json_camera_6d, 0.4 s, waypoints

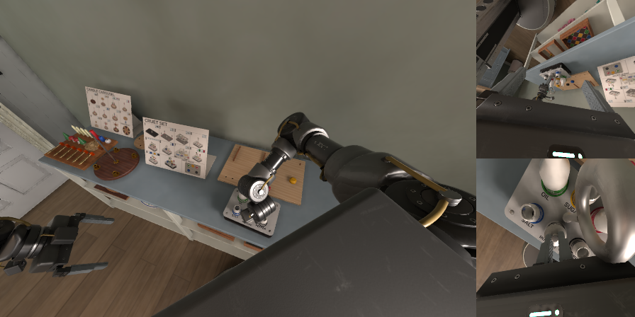R 56 252 725, -10 43 90, 89 -36 27, 12. L -375 234 452, 54 38 75, -33 -72 61, 110. Base. Camera 815, 0 -65 -76
{"right": {"position": [0.056, 0.252, 0.725], "rotation": [-0.443, -0.827, 0.346, 0.891, -0.363, 0.274], "gripper": 0.012}, "left": {"position": [-0.375, 0.234, 0.452], "rotation": [-0.773, 0.576, 0.266, -0.329, -0.723, 0.608], "gripper": 0.110}, "base": [0.000, 0.000, 0.000]}

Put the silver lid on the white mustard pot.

{"right": {"position": [0.056, 0.253, 0.726], "rotation": [-0.443, -0.824, 0.354, 0.891, -0.359, 0.278], "gripper": 0.030}, "left": {"position": [-0.374, 0.234, 0.452], "rotation": [-0.773, 0.575, 0.267, -0.327, -0.723, 0.609], "gripper": 0.110}, "base": [0.000, 0.000, 0.000]}
